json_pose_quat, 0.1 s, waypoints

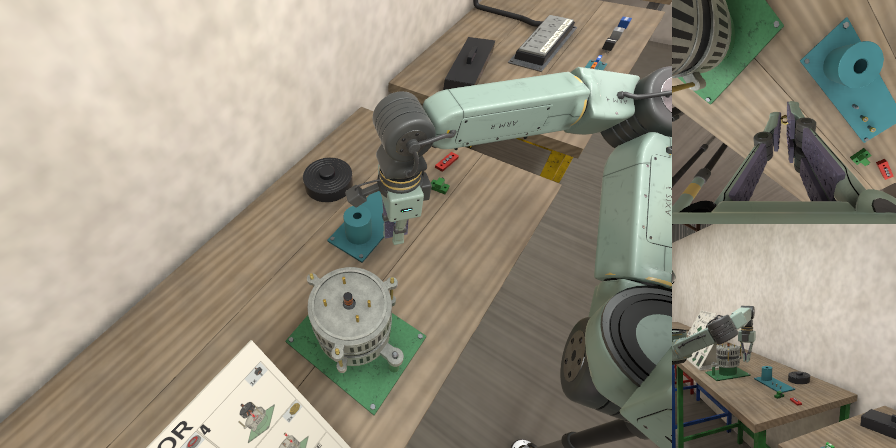R 593 35 134, 1 -1 -100, 88 -48 1, 6. Base. Camera 311 326 700, 53 -31 -79, -61 -79 -10
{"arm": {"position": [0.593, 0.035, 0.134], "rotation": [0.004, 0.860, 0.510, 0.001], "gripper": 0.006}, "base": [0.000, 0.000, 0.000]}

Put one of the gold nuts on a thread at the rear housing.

{"arm": {"position": [0.529, 0.084, 0.181], "rotation": [0.001, 0.889, 0.458, -0.003], "gripper": 0.004}, "base": [0.000, 0.001, 0.000]}
